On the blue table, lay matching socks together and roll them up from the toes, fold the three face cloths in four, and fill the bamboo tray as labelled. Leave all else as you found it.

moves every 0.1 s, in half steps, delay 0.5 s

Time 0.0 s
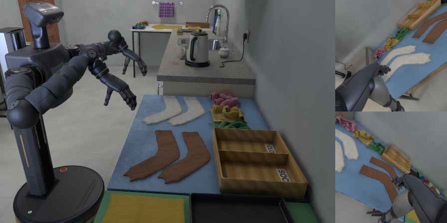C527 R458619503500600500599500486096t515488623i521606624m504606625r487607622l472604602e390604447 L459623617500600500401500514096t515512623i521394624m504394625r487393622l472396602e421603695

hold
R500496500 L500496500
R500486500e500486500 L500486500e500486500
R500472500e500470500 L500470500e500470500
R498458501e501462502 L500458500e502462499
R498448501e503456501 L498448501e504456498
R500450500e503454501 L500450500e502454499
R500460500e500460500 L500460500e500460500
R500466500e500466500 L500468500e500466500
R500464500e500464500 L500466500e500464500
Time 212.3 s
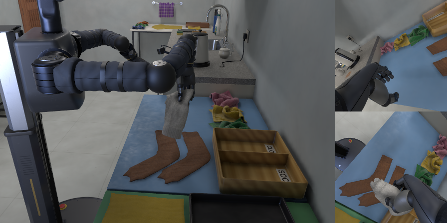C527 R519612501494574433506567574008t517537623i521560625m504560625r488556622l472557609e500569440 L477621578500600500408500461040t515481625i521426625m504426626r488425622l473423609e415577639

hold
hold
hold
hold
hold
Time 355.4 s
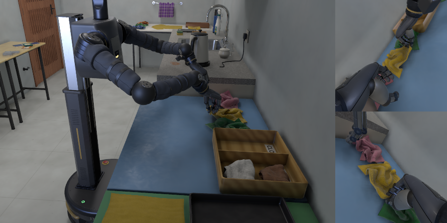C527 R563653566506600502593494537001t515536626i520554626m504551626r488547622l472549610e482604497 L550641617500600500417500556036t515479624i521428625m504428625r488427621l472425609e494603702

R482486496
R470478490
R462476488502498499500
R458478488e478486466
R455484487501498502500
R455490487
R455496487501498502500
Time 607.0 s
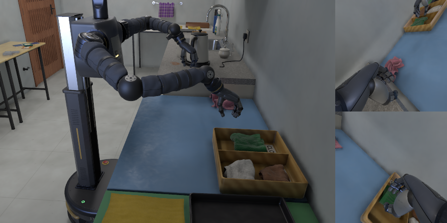C527 R572635519508600501599492512032t515523624i521570626m504570625r488571622l473573610e472593480 L539618646501600500409501542027t515475624i521432626m504432625r487431621l473429610e476569726

R480500514501488502500 L530514476499470498500e550498457
R480500514501488502500 L531516477501470497500
R480502514500486500500 L529520478502470499500
R480502514500486500500 L528522476502470499500
R480504514500486500500 L528524476501470497500
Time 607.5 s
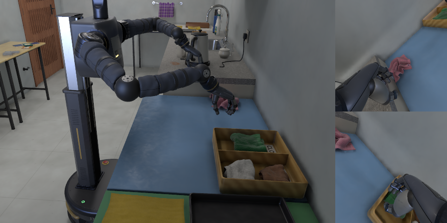C527 R566635524507600502597493525032t515523624i521570626m504570625r488571622l473573610e469593478 L548622639503600500401503511027t515474624i521432626m504432625r487431621l473429610e489570717

R480506513500486500500 L528528476501470497500
R480508513500486500500 L528532476500470500500
R480512514500484500500e492496493 L531534477502470499500
R480514514501484502500 L531536477501470497500e532518443
R480512514500486500500 L528540476501470497500e530518440
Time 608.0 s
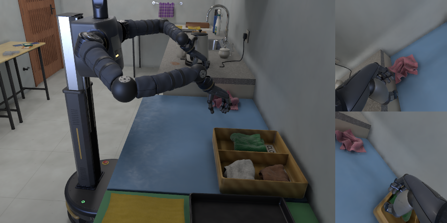C527 R561635527506600503593493535032t515523624i521570626m504570625r488571622l473573610e467593477 L556627634504600501401504485027t515474624i521432626m504432625r487431621l473429610e502572704

R480514513500486500500 L528542476501470497500e525524440
R480514513500486500500 L529544478501470497500e524526436
R482514514500486500500 L529544478499470498500
R484514513501488502500 L524538481500476500500
R488508508500492500500 L516526487502484499500
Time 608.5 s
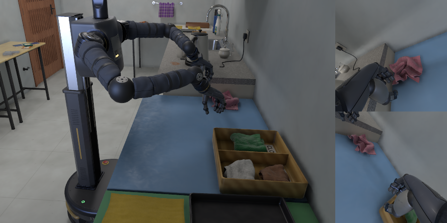C527 R555638532506600503587493549032t515523624i521570626m504570625r488571622l473573610e464593475 L565637627505600503411506455027t515474624i521432626m504432625r487431621l473429610e511577689

R493504504500496500500 L508512494502492499500
L502502499499496498500
hold
hold
L500504500500498500500
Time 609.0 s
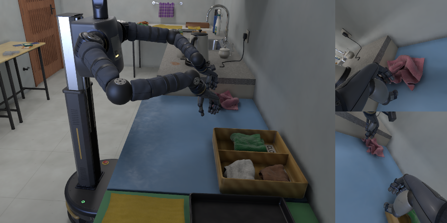C527 R551642535505600504581493559032t515523624i521570626m504570625r488571622l473573610e463594474 L572648622505600505424507435027t515474624i521432626m504432625r487431621l473429610e515584674

L499510498500492500500
L498516496500486500500
L498520496498482501500
L500522496498482501500
L500522496498480501500
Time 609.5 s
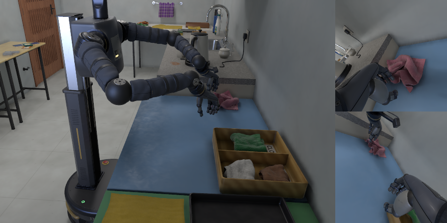C527 R551642535505600504580493559032t515523624i521570626m504570625r488571622l473573610e463594474 L572648622505600505426507433027t515474624i521432626m504432625r487431621l473429610e515585673

L499522498501480502500
L499522498500482500500
L499522498500486500500
L500522500500490500500
L500522500
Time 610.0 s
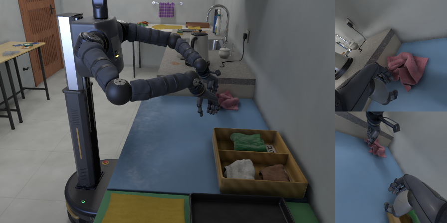C527 R551642535505600504580493559032t515523624i521570626m504570625r488571622l473573610e463594474 L572653620504600504436506423027t515474624i521432626m504432625r487431621l473429610e516589667

L500524500
L500524500e499506494
L502522499
L504518498
L505516497
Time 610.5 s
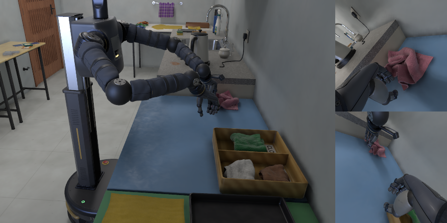C527 R551642535505600504580493559032t515523624i521570626m504570625r488571622l473573610e463594474 L572659620503600505447506415027t515474624i521432626m504432625r487431621l473429610e515593663

L510512493
L514510488
L512510489
L508508494
L504504498
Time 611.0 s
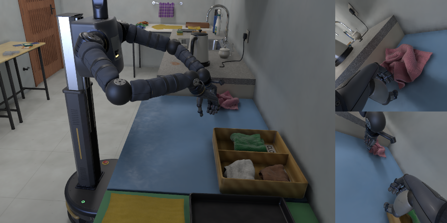C527 R551642535505600504580493559032t515523624i521570626m504570625r488571622l473573610e463594474 L572666620503600505447506415027t515474624i521432626m504432625r487431621l473429610e515595660

L502500499
hold
hold
hold
L500500500
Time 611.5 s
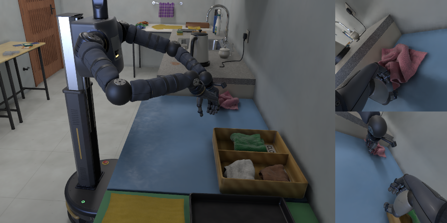C527 R551642535505600504580493559032t515523624i521570626m504570625r488571622l473573610e463594474 L575668618503600505447506415027t515474624i521432626m504432625r487431621l473429610e515597656

L500502500
hold
L498502501
hold
L500502500
L500502500
hold
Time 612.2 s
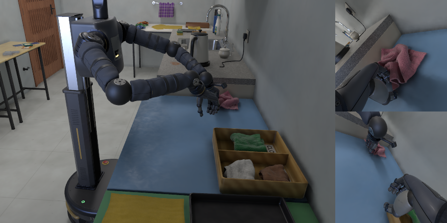C527 R551642535505600504580493559032t515523624i521570626m504570625r488571622l473573610e463594474 L575668618503600505447506415027t515474624i521432626m504432625r487431621l473429610e515597656

Li500499500
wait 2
L500502500
L500504500498500501500
L500504500500500500500t501499500i500501500r500506500l500506500
L500504500502500499500t501492498i500505499m500502499
L500504500504500498500t502486497i500508498m500504499
L500504500504500498500t502481494i500510497m500506498
L500502500504500498500t501487496r500501500l500502500
L498502501504500498500t501490497i500506499m500504499r500502500l500503500
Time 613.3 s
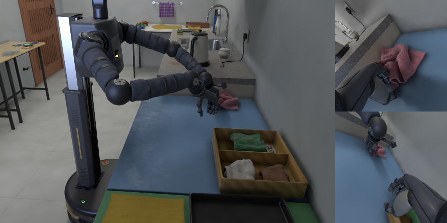C527 R551642535505600504580493559032t515523624i521570626m504570625r488571622l473573610e463594474 L575669617503600504447505415027t515474624i521432625m504432625r487432621l473430610e515597656

L498502501505500497500i500505499
L500502500505500497500t500493498i499506499m500503500r500503500l500502500
L500504500t500492497i499507498m500503500r500503500l500502500
Lr500503500l500502500
L500506500t501491497i500508498m500503500l500502500
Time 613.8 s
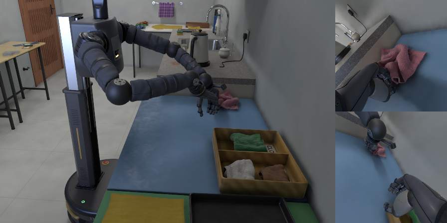C527 R551642535505600504580493559032t515523624i521570626m504570625r488571622l473573610e463594474 L575669618505600508447510416003t517458620i521440623m504439623r487438621l473437610e515597654

Lr500502500l500502500
Lt501490497i500508498
Lt501489496i500509497m501503499r500502500l500502500
L500506500
Li499510497l500502500
Li499510497r500501500
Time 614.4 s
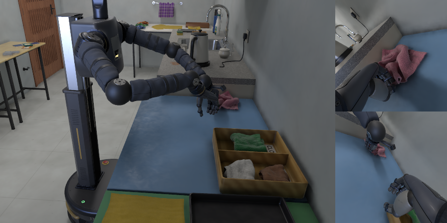C527 R551642535505600504580493559032t515523624i521570626m504570625r488571622l473573610e463594474 L575669618506599510448512416001t516458621i521441624m504442624r487442621l473440610e515598653

hold
Lm500503499
L498502501t501488495i500510497
R499502498500498500500 L497496499498504501500
R495502496500496500500 L494488496498508501500i500511497r500501500
R493500495500494500500 L491480496497512504500m500503499l500501500
R490498494500494500500 L488478495497516504500
R487500493500496500500 L483482493498520501500t500487495i499511496m500504499r500501500
R487500493500496500500 L478488493498522501500t500486495l500501500
